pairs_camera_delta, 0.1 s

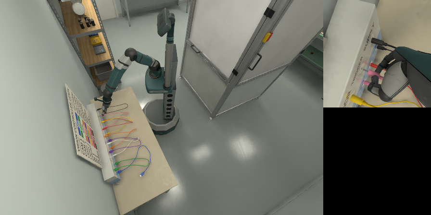R -513 76 1305, -17 98 4, -27 -9 96, 1, tips 19 34 106, 19 56 108, 7 46 62. Base. Camera 1283, 1 -54 -84

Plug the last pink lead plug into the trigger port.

position x=-5 y=+1 z=-2 grip=-1 thumb thumb_x=+1 thumb_y=+11 thumb_z=-5 index index_x=+2 index_y=-10 index_z=-7 middle middle_x=+0 middle_y=+0 middle_z=+0 | base forward=+0 left=+0 turn_left=+0.0
